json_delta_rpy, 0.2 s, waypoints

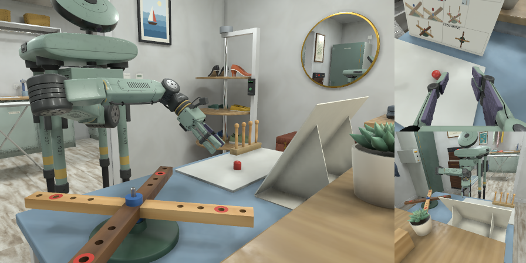R 656 206 115, 67 31 -67, 42 -91 0, 50. Base. Camera 1254 -393 315, -74 64 -19, 65 76 0

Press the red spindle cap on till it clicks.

{"arm": {"position": {"x": -13.9, "y": 48.3, "z": -9.0}, "rotation": {"roll": 0.7, "pitch": -0.2, "yaw": 6.0}}, "base": {"forward": 0.0, "left": 0.1, "turn_left": 0.0}}
